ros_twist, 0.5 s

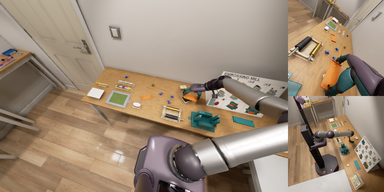R 531 -66 915, 0 0 -100, 13 99 0, 95, tips 15 -8 124, 23 102 125, 6 103 126, -10 42 56, -22 42 51. Base. Camera 10 172 1568, 53 16 -83, 28 -96 0

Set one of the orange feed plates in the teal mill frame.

twist: {linear: {x: -0.109, y: -0.189, z: 0.012}, angular: {x: 0.00, y: -0.01, z: 0.18}}
gripper: {position: 0.081}
thumb: {thumb_x: 0.000, thumb_y: 0.000, thumb_z: 0.000}
index: {index_x: 0.000, index_y: 0.000, index_z: 0.000}
middle: {middle_x: 0.000, middle_y: 0.000, middle_z: 0.000}
ring: {ring_x: 0.000, ring_y: 0.000, ring_z: 0.000}
little: {little_x: 0.000, little_y: 0.000, little_z: 0.000}
cmd_vel: {linear: {x: 0.000, y: 0.000}, angular: {z: 0.000}}
